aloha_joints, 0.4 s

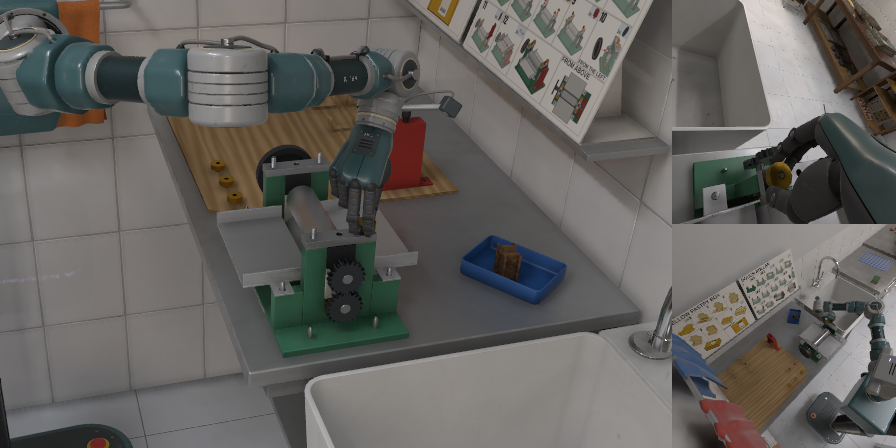R joints 111 54 -120 88 91 -113 160, 493 -380 1028, 0 0 -100, -66 -75 0, 20, tips 15 27 124, 24 62 125, 7 63 125, -10 43 56, -22 42 50. Torso joints 721. Base. Camera -19 -1477 1739, 33 79 -51, 93 -36 6
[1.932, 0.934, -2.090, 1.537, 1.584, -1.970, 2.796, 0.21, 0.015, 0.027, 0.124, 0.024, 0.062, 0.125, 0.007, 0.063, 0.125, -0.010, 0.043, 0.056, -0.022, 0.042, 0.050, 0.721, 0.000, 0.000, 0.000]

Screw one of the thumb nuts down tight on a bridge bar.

[1.928, 0.927, -2.089, 1.514, 1.612, -1.982, 2.833, 0.06, 0.018, 0.048, 0.118, 0.022, 0.052, 0.122, 0.006, 0.052, 0.120, -0.010, 0.043, 0.055, -0.021, 0.042, 0.050, 0.721, 0.000, 0.000, 0.000]
